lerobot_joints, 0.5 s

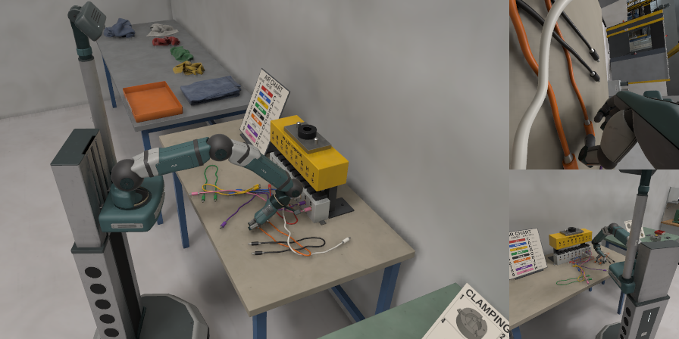R joints -10 71 63 95 130, 509 93 829, -42 39 -82, -68 -73 0, 15, tips 17 26 107, 17 68 108, 6 43 75. Torso joints 669. Base. Camera 516 -1315 2060, 0 83 -56, 100 0 -1
{"j1.pos": -9.7, "j2.pos": 70.8, "j3.pos": 63.3, "j4.pos": 94.9, "j5.pos": 130.5, "grip.pos": 16, "thumb_x.pos": 17.0, "thumb_y.pos": 25.6, "thumb_z.pos": 106.6, "index_x.pos": 17.2, "index_y.pos": 68.5, "index_z.pos": 107.6, "middle_x.pos": 6.5, "middle_y.pos": 43.1, "middle_z.pos": 74.6, "t1.pos": 669.2, "forward.pos": 0.0, "left.pos": 0.0, "turn_left.pos": 0.0}

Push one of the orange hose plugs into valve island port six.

{"j1.pos": -9.8, "j2.pos": 71.8, "j3.pos": 62.9, "j4.pos": 94.1, "j5.pos": 131.3, "grip.pos": 16, "thumb_x.pos": 16.9, "thumb_y.pos": 26.3, "thumb_z.pos": 106.7, "index_x.pos": 17.0, "index_y.pos": 69.2, "index_z.pos": 108.0, "middle_x.pos": 6.5, "middle_y.pos": 42.8, "middle_z.pos": 75.0, "t1.pos": 669.1, "forward.pos": 0.2, "left.pos": 0.0, "turn_left.pos": 0.0}
